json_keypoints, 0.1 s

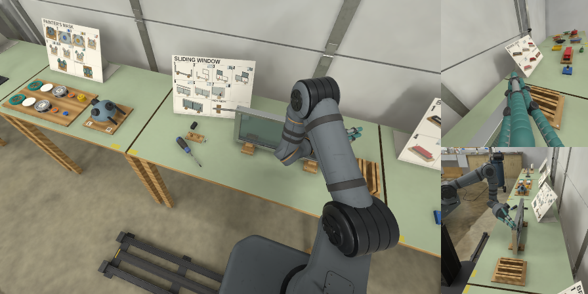R 643 -104 269, 65 -75 -8, -64 -61 47, 11. Base. Camera 8 193 880, 54 20 -82, 34 -94 0
{"arm": {"points": [564.8, -13.9, 278.9, 653.0, -95.0, 262.1, 633.2, -113.6, 276.4]}, "base": [0.0, 0.0, 0.000]}

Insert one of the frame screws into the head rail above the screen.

{"arm": {"points": [563.9, -14.0, 277.5, 649.4, -97.6, 262.9, 636.5, -110.0, 272.4]}}
